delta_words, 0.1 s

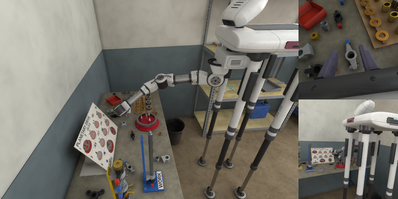R -225 783 1063, 0 59 81, 100 -1 1, 46. Base. Camera 845, -2 54 84, 100 3 0

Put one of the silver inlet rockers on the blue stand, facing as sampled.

R down 2 away 1 tipaway 0 B500500500
